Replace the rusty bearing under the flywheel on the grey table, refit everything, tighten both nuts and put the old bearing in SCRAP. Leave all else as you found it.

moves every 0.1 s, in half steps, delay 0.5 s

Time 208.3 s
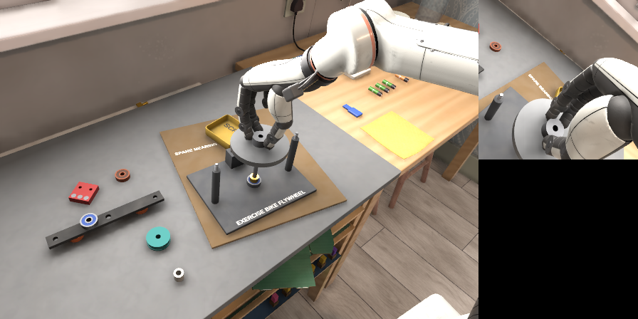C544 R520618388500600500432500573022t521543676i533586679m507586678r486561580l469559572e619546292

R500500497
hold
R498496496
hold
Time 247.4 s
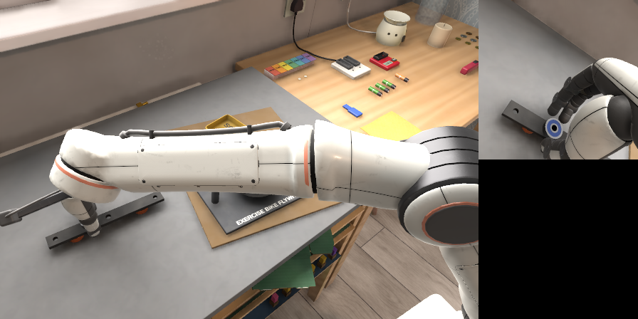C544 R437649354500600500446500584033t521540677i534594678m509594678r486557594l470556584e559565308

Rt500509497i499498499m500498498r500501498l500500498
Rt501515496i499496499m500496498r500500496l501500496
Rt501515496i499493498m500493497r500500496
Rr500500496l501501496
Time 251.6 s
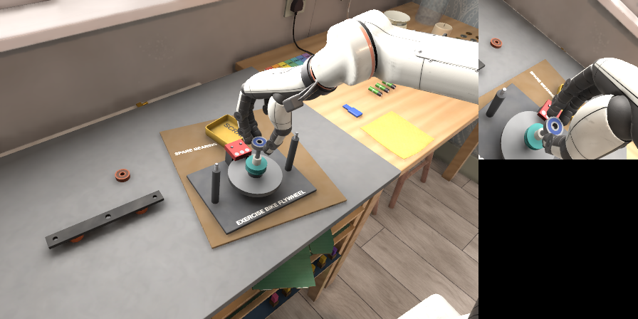C544 R520621388500600500432500573024t522545676i534591678m509590677r485561579l469559572e620546292

R500512494
R500512494
R498512496
R497512497
R498512496
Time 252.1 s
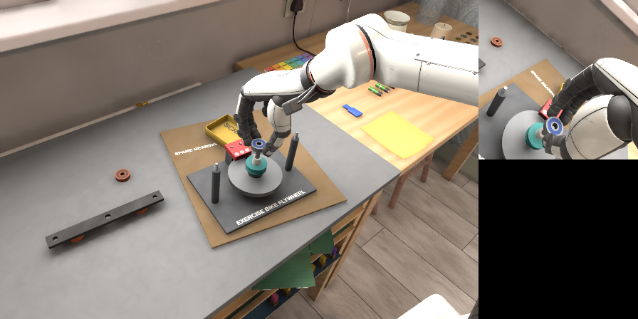C544 R520623388500600500432500573024t522545676i534591678m509590677r485561579l469559572e620546292

R498512496
R498510496
hold
R498500496
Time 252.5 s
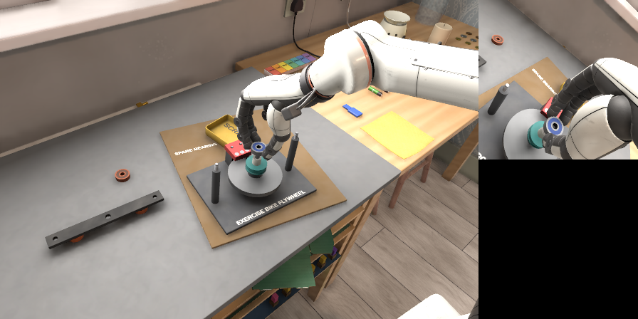C544 R520625388500600500432500573024t522545676i534590678m509590677r485561579l469559572e620546292

hold
R498502496
hold
hold
hold
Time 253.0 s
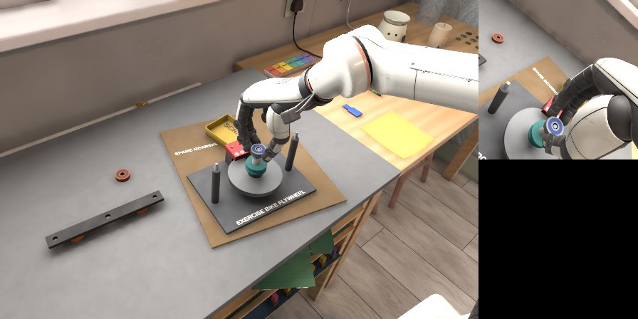C544 R520626388500600500432500573024t521545676i533590678m509590677r485561579l469559572e619546292

R498502496500498500500t500506498i500497499m500496499
Rt500499500i500499500m500499500
Ri500501500m500501500
R498500496500498500500t500499500i500502500m500502500
R500492494t500499500i500503500m500503500
R498482496t500498500i500503500m500503500
R497476497t500497500i500503500m500503500
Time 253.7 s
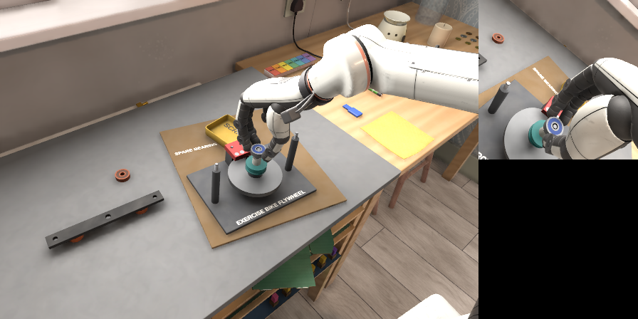C544 R520626388500600500431500573024t521545676i534591678m509590677r485561579l469559572e619546292

R494478500t500496500i500501500m500501500r500499502l500499502
R496488499r500500505l501496504
Rt500498500r500498505l501498506
Rr500497509l502497505
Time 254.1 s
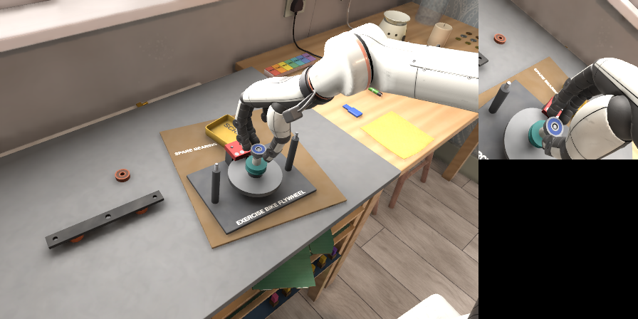C544 R520625387500600500431500572029t521543676i534593678m509593678r485561579l469559572e620546292

Rm500501500r500498507l501499507
Rt500502500i500498500m500498500r500498508l501499507
Rt500508500i500492500m500492500
Rt500504500i500496500m500496500
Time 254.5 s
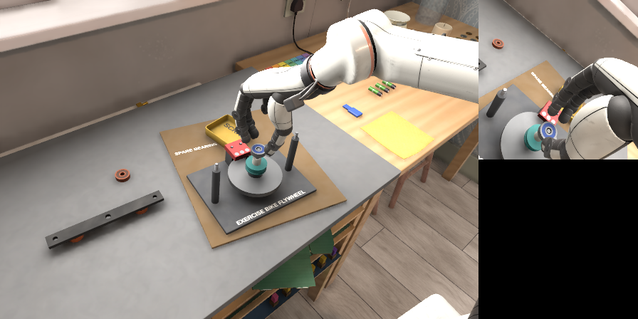C544 R520621388500600500431500572035t521539676i534595678m509595678r485560583l469557575e619546292

Rt501504499r500500499l501500499
Rt500501500i500499500m500498500r500501500l501500500
Rt500503500i500496500m500495500
R498502496r500500501
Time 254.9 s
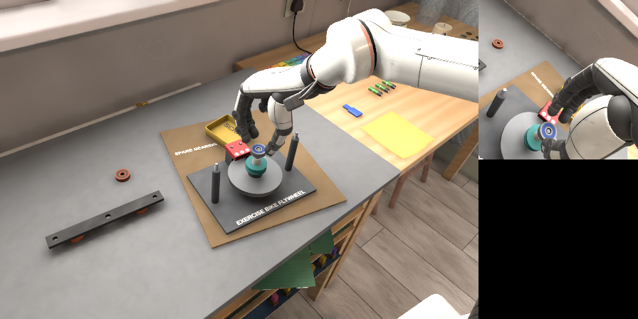C544 R520621388500600500431500572033t521539676i534594678m509594678r486557592l470555584e619546292

R498510496t500503500i500495500m500496500
R498518496t500501500i499500500m500499500
R497526497t501506499i499497499m500497499r500500498l500501498
R498528496t501511497i499495498m500495498r500500496l501500496
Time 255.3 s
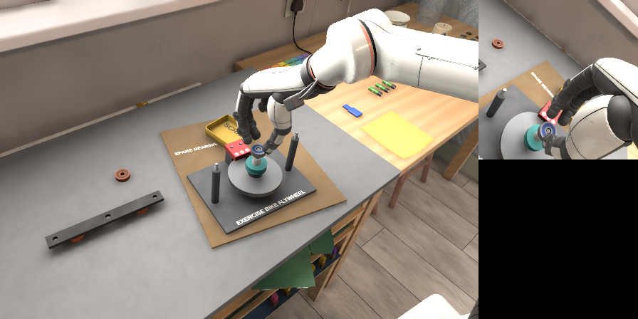C544 R520621388500600500431500572022t521545676i534588678m509588678r486557593l470555584e619546292

R500536494t501514496i499493498m500494498r500500496l501500496
R500546494t501512497i500496499m500497500r500500496l501501496
R500546494t501506499i500498500m500501502r500500496l501501496
R498540496t502506498r500501496
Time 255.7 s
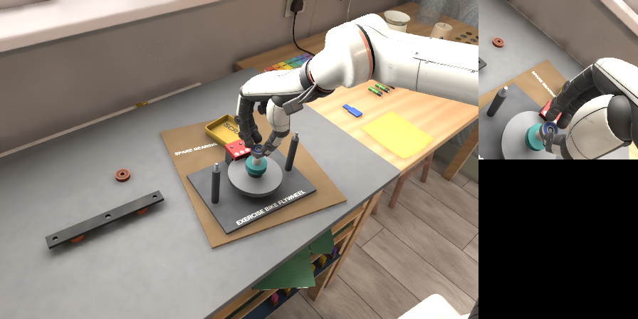C544 R520623388499600500431499572015t521547676i533585678m509583677r486557594l470555584e619546292

R500536494t502509498i499497500m500501502r500501496l500501497
R500534494t502510497i499496499r500501496l500501497
R500520494
R500504494t502509498r500501496l500501497
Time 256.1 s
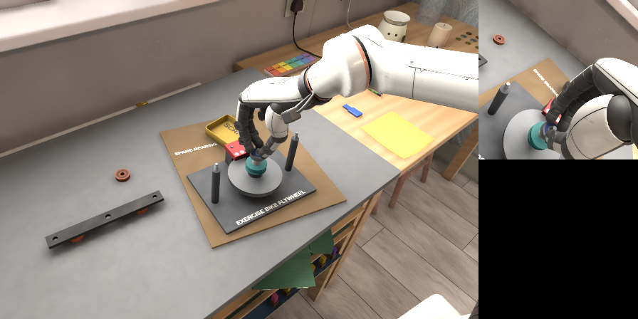C544 R519627388499600501431499572006t520552675i533582677m509576674r486557588l470556579e619545293

R500502494t502507498i500497499
Rt502506499i500498500m500502501r499502498l500501498
Rt502503499i500499500m500503501r499502498l500501499
Rt501501500i500501500m500503502r499502499
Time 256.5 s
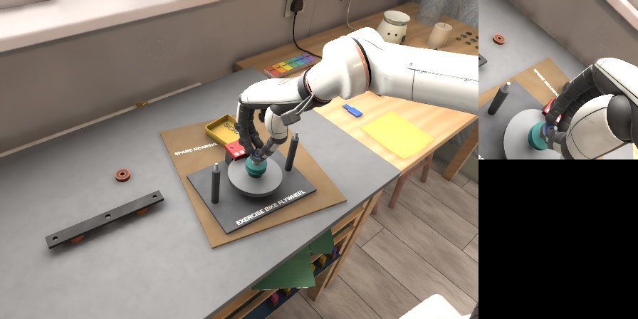C544 R519627388499600501431499572005t520552675i533581677m509576674r486558583l470558575e619545293

R498502496t501500500i500501500r500501500l500500501
R498490496m500501500r500500501l500499501
R497476497t499500500m500500499r500499500l500499500
R490458493t499499500i500501500m500500499r500499500
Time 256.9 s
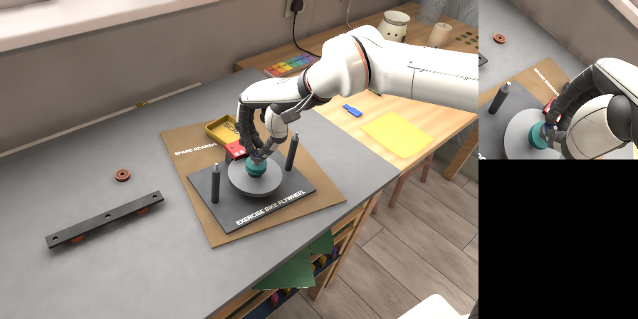C544 R520627388500600500431500572004t520553675i533580677m509577675r486559580l469559573e619546293

R481448488t500494501i500505501m500507501r500498503l501499503
R455460478500504500500t501487501i500512501m500514502r500497505l501498505
R426484468499506499500t501482501i501517501m500519502r500499508l501499504
R406502461500506497500t501483500i501517500m500518501r500499505l502497505
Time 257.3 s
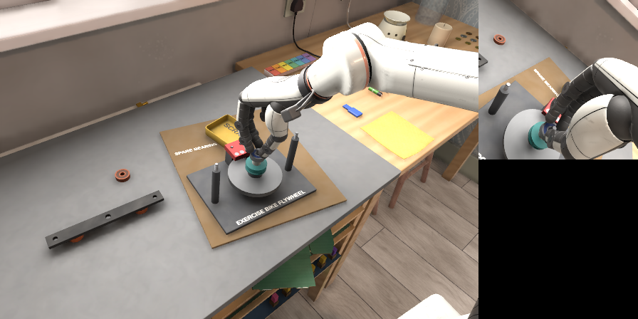C544 R519624388500600500431500572006t521553675i533581677m509578675r486560581l468558573e619546293

R399508457501506499500t500489500m500512501r500499504l502498504
R397512455500506500500i500505500r500500503l501498504
R397516455499506501500r500500503
R399528457500506503500r500500503l500500502
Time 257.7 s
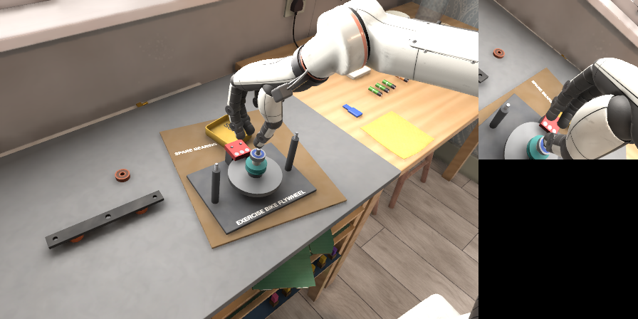C544 R510616384500600500433500574029t521541676i533592678m509591677r486557586l469557577e617545295

R402540456500506503500r500500503l500501502
R406550461500506503500r500501502
R410558462500506503500
R412562463501506501500l500501501
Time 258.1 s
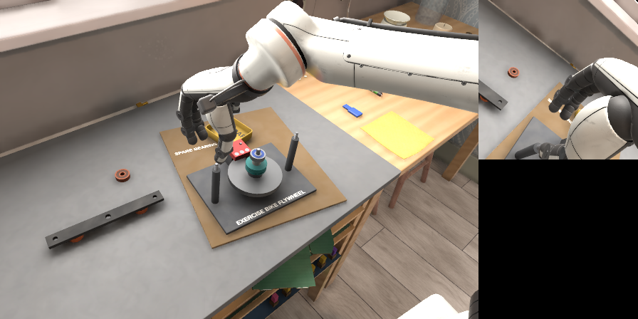C544 R488618376501600500436501577052t521530676i534603678m509603678r486556591l470554582e604546303

R412560463501506501500
R416558464499506501500
R422556467499506501500
R444542476500504503500
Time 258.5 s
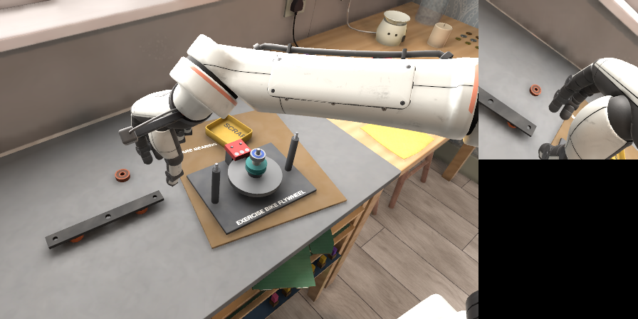C544 R468628367501600500440500580052t521530676i534603678m509603678r486557594l470555584e587550307

R464526483
R483510492500502503500
hold
hold
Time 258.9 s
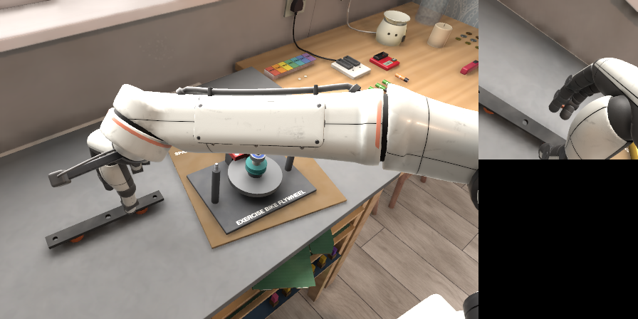C544 R449640360502600500445501583052t521530676i534603678m509603678r486557594l469556585e570558308

hold
hold
hold
R501502499
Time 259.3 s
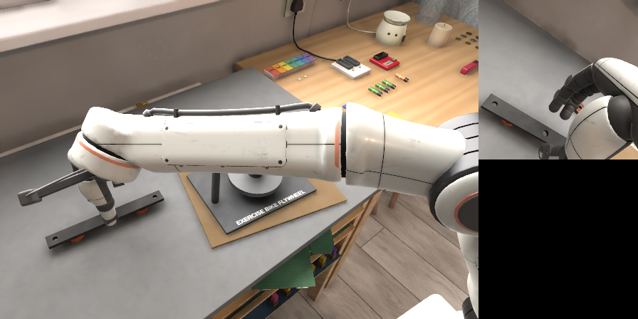C544 R444643358501600500446500584052t521530676i534603678m509603678r486557594l469556585e565561308

hold
hold
hold
R499510499t500504500i500495500m500495500
R499520499500498500500
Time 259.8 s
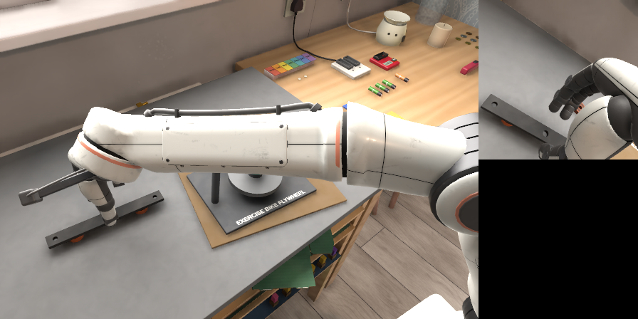C544 R445643358500600500446500584052t521530676i534603678m509603678r486557594l469556585e566560308

R501534499t500504500i500495500m500495500
R501540499500498500500t500503500i500495500m500495500
R499534499t500503500i500495500m500495500
R499522499501498501500t500503500i500495500m500495500
R500510497t500504500i500495500m500495500
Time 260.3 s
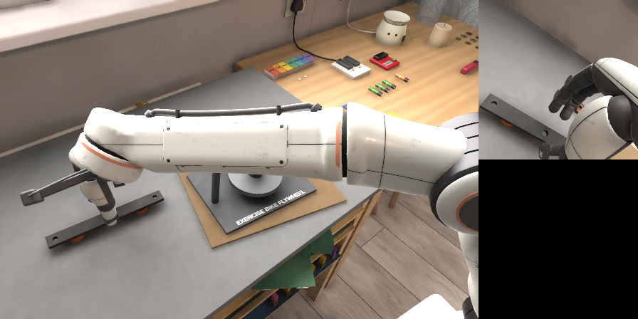C544 R445645359500600500445500584045t521533676i534599678m509599678r486557594l469556585e566561308

Rt500504500i500495500m500495500
R500502497t500504500i500495500m500495500
Rt500504500i500494500m500495500
Rt500504500i500494500m500495500
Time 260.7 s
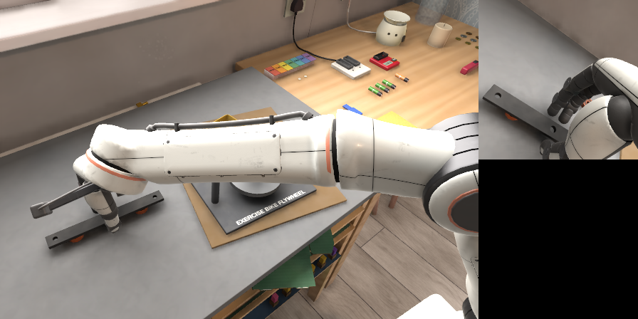C544 R445651359500600500444500583036t521536676i534594678m509593678r486557594l469556585e565561309

Rt500504500i500494500m500495500
Rt500505499i499498499m500498499
Rt501515496i498494497m500495497r500500496l501500497
Rt502524493i498491496m500491495l501501496
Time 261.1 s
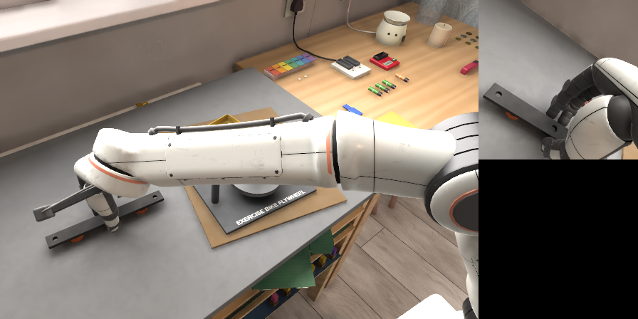C544 R445652359500600500444500583026t522540676i534587678m509587678r486557594l469556585e565561309

Rt502525492i498489496m500490495r500500496
R500500497t502525492i498487496m499488495r500500496l501501496
R500490497t502524493r500500496
R504476498r500501496l501501497
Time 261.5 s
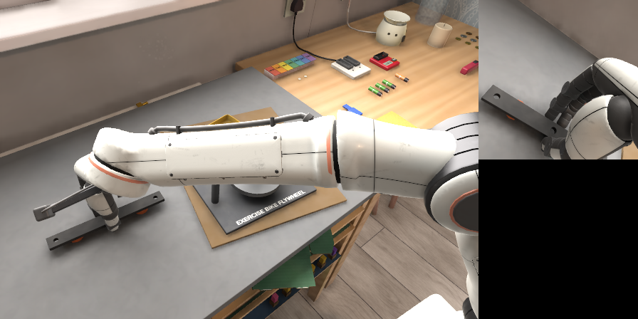C544 R445652359500600500444500583022t521541677i534585678m509585678r486557593l470556584e565561309

R517458505r500501496l500501497
R537446512
R561442523r499501496l500501497
R576444529
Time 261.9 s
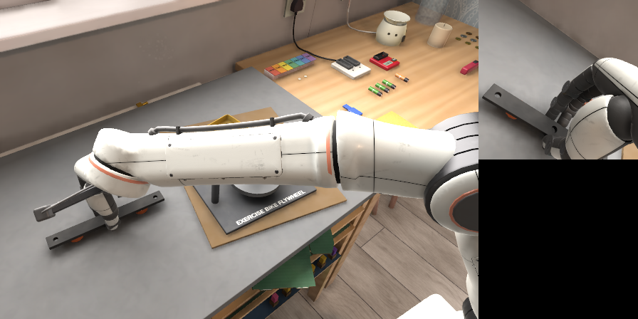C544 R445651359500600500444500583021t521543676i533585678m509585677r486557587l470557579e565561309

R584448530r499501497l500501497
R584448530500502497500
R585446531r500502498
R585446531
